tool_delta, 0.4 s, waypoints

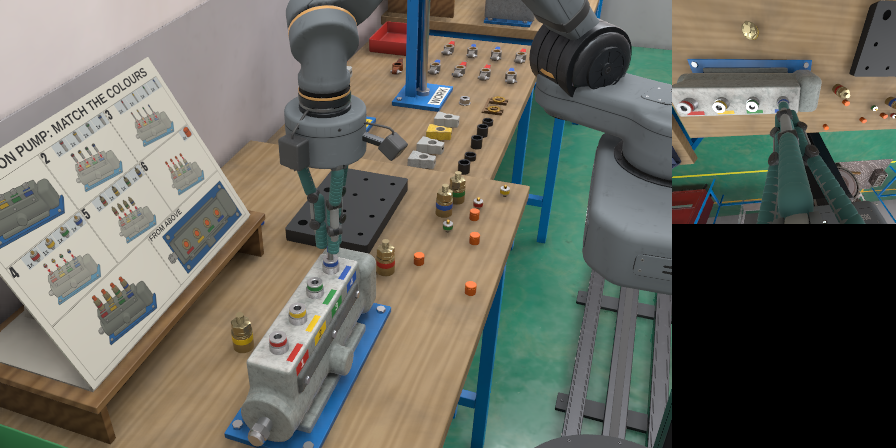R -26 574 816, 0 100 0, -37 0 93, 8. Base. Camera 1512, -2 56 83, 100 3 0

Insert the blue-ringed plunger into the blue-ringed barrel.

R500500516500500500499
